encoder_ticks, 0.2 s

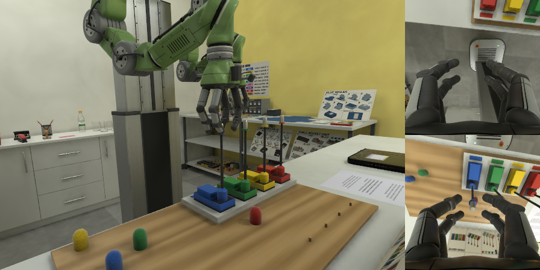R joints -8 -32 70 71 127 140 41, 421 -148 984, 0 1 -100, -5 100 1, 36, tips 18 -26 146, 18 26 146, -18 26 146, -18 -26 146. L joints -8 -62 47 126 56 -143 151, 221 180 993, 0 0 -100, -4 -100 0, 49, tips 18 33 147, 18 -32 147, -18 -32 147, -18 32 147. Torso joints 838. Base. Camera 775 -579 1057, -69 71 -17, 72 69 -3
1957,1687,2843,2854,3488,3639,2517,36,18,-26,146,18,26,146,-18,26,146,-18,-26,146,1961,1344,2578,3477,2681,426,3769,49,18,33,147,18,-32,147,-18,-32,147,-18,32,147,838,0,0,2048

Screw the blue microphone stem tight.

1955,1649,2895,2820,3513,3599,2211,37,18,-26,146,18,26,146,-18,25,146,-18,-26,146,1962,1344,2578,3478,2681,426,3769,50,18,33,147,18,-32,147,-18,-32,147,-18,32,147,838,0,0,2048
